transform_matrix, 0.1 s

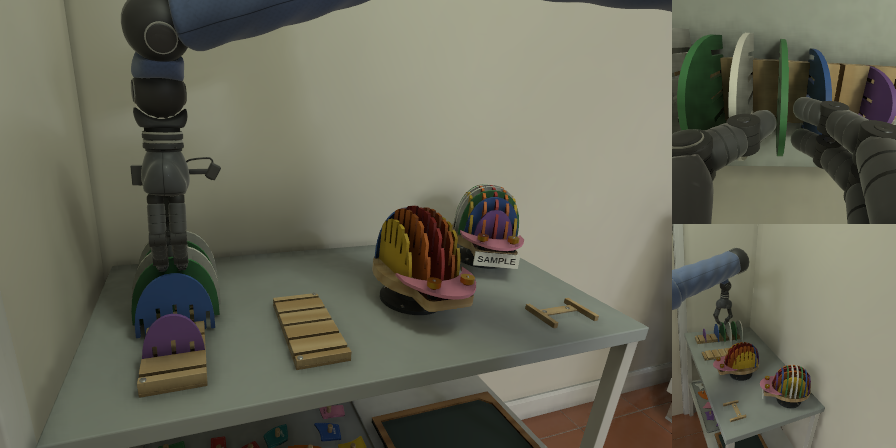R 888 128 932, -4 3 -100, -86 50 5, 14, tips 0 -19 177, 15 17 179, -15 18 178. Camera 266 432 1216, 62 -72 -32, -75 -66 5
matrix: -0.503 -0.863 -0.041 0.888 -0.864 0.502 0.027 0.128 -0.002 0.049 -0.999 0.932; gripper: 0.014; thumb: 0.000 -0.019 0.177; index: 0.015 0.017 0.179; middle: -0.015 0.018 0.178

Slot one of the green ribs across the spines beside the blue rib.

matrix: -0.504 -0.863 -0.040 0.888 -0.864 0.503 0.026 0.128 -0.002 0.048 -0.999 0.931; gripper: 0.012; thumb: 0.000 -0.016 0.177; index: 0.015 0.015 0.179; middle: -0.015 0.015 0.178
